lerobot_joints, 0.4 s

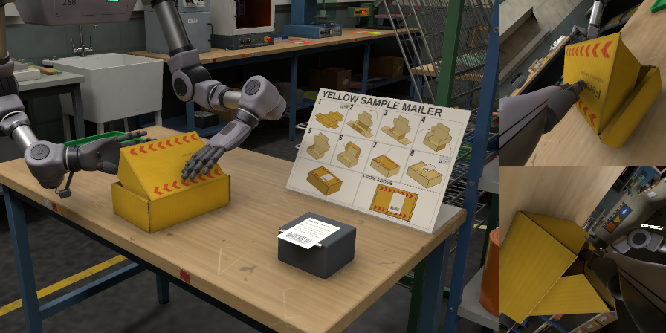R joints -31 -4 91 -72 58 -38, 337 -71 935, 97 25 2, -25 97 -1, 30, tips 56 104 74, 30 143 97, 5 154 102, -20 144 98, -44 122 85. L joints 16 5 77 -138 99 75, 442 110 892, 8 -3 -100, 28 96 0, 30, tips 58 -103 74, 30 -142 98, 5 -153 102, -20 -144 98, -44 -122 86. Torso joints 567. Base. Camera 1326 -710 1342, -65 68 -33, 72 70 0
{"right_j1.pos": -30.5, "right_j2.pos": -4.1, "right_j3.pos": 90.6, "right_j4.pos": -72.0, "right_j5.pos": 57.5, "right_j6.pos": -37.7, "right_grip.pos": 31, "right_thumb_x.pos": 55.5, "right_thumb_y.pos": 103.7, "right_thumb_z.pos": 74.3, "right_index_x.pos": 30.3, "right_index_y.pos": 143.3, "right_index_z.pos": 96.6, "right_middle_x.pos": 5.0, "right_middle_y.pos": 153.5, "right_middle_z.pos": 101.8, "right_ring_x.pos": -20.1, "right_ring_y.pos": 144.4, "right_ring_z.pos": 97.8, "right_little_x.pos": -44.2, "right_little_y.pos": 121.8, "right_little_z.pos": 85.3, "left_j1.pos": 15.5, "left_j2.pos": 5.0, "left_j3.pos": 76.8, "left_j4.pos": -138.1, "left_j5.pos": 98.7, "left_j6.pos": 74.5, "left_grip.pos": 31, "left_thumb_x.pos": 57.6, "left_thumb_y.pos": -102.8, "left_thumb_z.pos": 74.3, "left_index_x.pos": 30.2, "left_index_y.pos": -142.0, "left_index_z.pos": 97.7, "left_middle_x.pos": 5.0, "left_middle_y.pos": -153.0, "left_middle_z.pos": 102.2, "left_ring_x.pos": -20.0, "left_ring_y.pos": -144.1, "left_ring_z.pos": 97.8, "left_little_x.pos": -44.2, "left_little_y.pos": -121.9, "left_little_z.pos": 85.5, "t1.pos": 566.6, "forward.pos": 0.0, "left.pos": 0.0, "turn_left.pos": 0.0}

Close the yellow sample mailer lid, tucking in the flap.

{"right_j1.pos": -30.2, "right_j2.pos": -5.0, "right_j3.pos": 87.1, "right_j4.pos": -67.9, "right_j5.pos": 60.6, "right_j6.pos": -50.6, "right_grip.pos": 29, "right_thumb_x.pos": 55.5, "right_thumb_y.pos": 103.7, "right_thumb_z.pos": 74.4, "right_index_x.pos": 29.3, "right_index_y.pos": 140.2, "right_index_z.pos": 100.6, "right_middle_x.pos": 5.0, "right_middle_y.pos": 153.1, "right_middle_z.pos": 102.2, "right_ring_x.pos": -20.1, "right_ring_y.pos": 144.9, "right_ring_z.pos": 97.6, "right_little_x.pos": -43.9, "right_little_y.pos": 121.4, "right_little_z.pos": 85.7, "left_j1.pos": 11.2, "left_j2.pos": 5.7, "left_j3.pos": 81.8, "left_j4.pos": -137.5, "left_j5.pos": 97.1, "left_j6.pos": 77.4, "left_grip.pos": 29, "left_thumb_x.pos": 57.2, "left_thumb_y.pos": -104.0, "left_thumb_z.pos": 74.0, "left_index_x.pos": 30.2, "left_index_y.pos": -140.3, "left_index_z.pos": 99.5, "left_middle_x.pos": 5.0, "left_middle_y.pos": -153.2, "left_middle_z.pos": 102.1, "left_ring_x.pos": -19.7, "left_ring_y.pos": -143.6, "left_ring_z.pos": 98.4, "left_little_x.pos": -44.1, "left_little_y.pos": -122.1, "left_little_z.pos": 85.4, "t1.pos": 566.5, "forward.pos": 0.0, "left.pos": 0.0, "turn_left.pos": 0.0}
